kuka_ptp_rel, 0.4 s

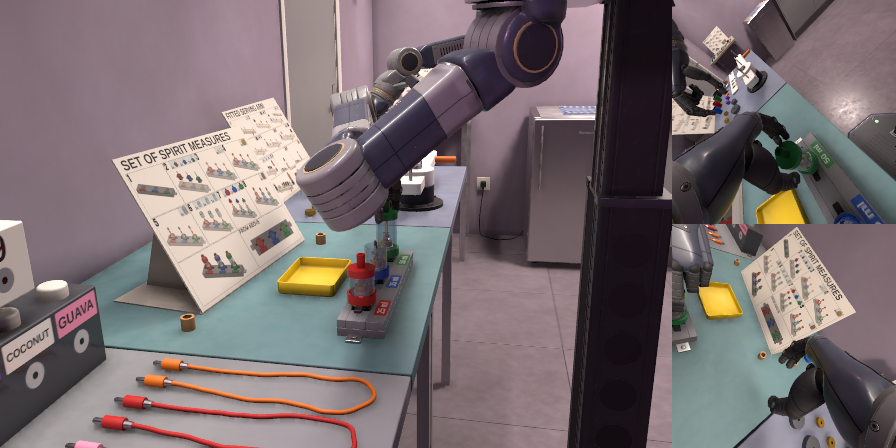R joints 90 92 -101 120 91 -43 -7, 393 -268 183, 0 0 -100, 82 57 0, 53, tips 15 13 124, 24 80 125, 6 81 125, -10 40 66, -22 39 59. L joints 33 58 -92 112 73 -66 -23, 301 -34 125, 0 1 -100, 15 99 1, 52, tips 14 -13 125, 24 -80 125, 6 -80 126, -10 -40 64, -21 -39 59. Torso joints 658. Base. Camera 98 1115 447, 24 -93 -28, -97 -24 -4

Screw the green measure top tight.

R: PTP_REL {A1 -0.06, A2 -0.02, A3 -0.01, A4 -0.08, A5 0.02, A6 -0.01, A7 -0.03}
R: GRIP(53.0)
L: PTP_REL {A1 1.54, A2 -9.68, A3 -4.26, A4 10.83, A5 -34.78, A6 -8.27, A7 43.62}
L: GRIP(52.7)
L: SET_ring({ring_x 0.0, ring_y 0.1, ring_z 1.7})
